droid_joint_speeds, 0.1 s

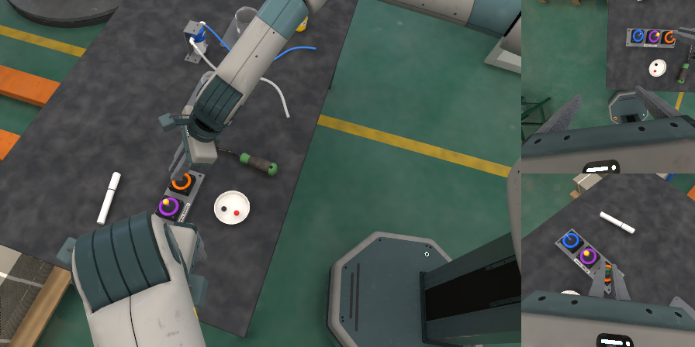R joints 88 27 -110 87 -114 47 -131, 772 -99 84, 45 21 -87, 41 -91 -1, 13. L joints 104 37 -96 96 -79 91 -122, 633 201 289, 0 0 -100, 0 -100 0, 128. Torso joints 788. Camera 517 251 846, 7 -44 -89, -99 -15 0

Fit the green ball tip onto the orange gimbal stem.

[-0.03, 0.00, -0.01, -0.02, -0.02, -0.02, 0.00, 1.00, 0.00, 0.00, 0.00, 0.00, 0.00, 0.00, 0.00, 0.00, 0.000]
